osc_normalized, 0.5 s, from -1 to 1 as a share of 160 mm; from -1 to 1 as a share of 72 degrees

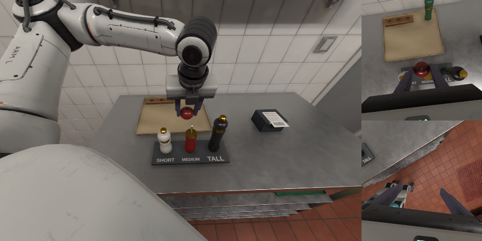R 396 -350 324, 0 0 -100, 0 -100 0, 128. L 436 237 218, 30 25 -92, 64 -77 0, 52. Base. Head 36 43. Camera 137 49 505, 59 43 -68, 59 -81 0

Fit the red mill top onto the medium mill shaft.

[0.000, 0.000, 0.000, 0.000, 0.000, 0.000, -1.00, -0.058, -0.156, -0.037, 0.000, 0.000, 0.000, 0.34, 0.000, 0.000, 0.000, 0.000, 0.000]
